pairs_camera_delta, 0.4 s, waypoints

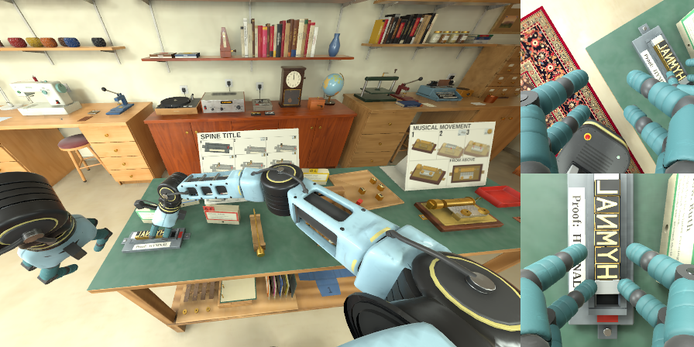R -340 197 599, -46 72 52, -10 -62 78, 32, tips 19 -24 131, 19 24 131, -19 17 131, -19 -18 130. L -382 164 365, -42 56 72, 45 -56 70, 32, tips 19 24 131, 19 -24 131, -19 -24 131, -19 24 131. Base. Head -30 39. Camera 578, 0 -78 -63

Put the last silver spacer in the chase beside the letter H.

R: position x=+0 y=+0 z=+0 rotation rx=+0.2 ry=+0.3 rz=+0.0 grip=-1 thumb thumb_x=+0 thumb_y=+0 thumb_z=+0 index index_x=+0 index_y=+0 index_z=-1 middle middle_x=+0 middle_y=+8 middle_z=+0 ring ring_x=+0 ring_y=-8 ring_z=+0 | L: position x=+0 y=+0 z=+0 rotation rx=+0.2 ry=+0.2 rz=+0.2 grip=-1 index index_x=+0 index_y=+0 index_z=+0 middle middle_x=+0 middle_y=+0 middle_z=+0 ring ring_x=+0 ring_y=+0 ring_z=+0 | base forward=+0 left=+0 turn_left=+0.0
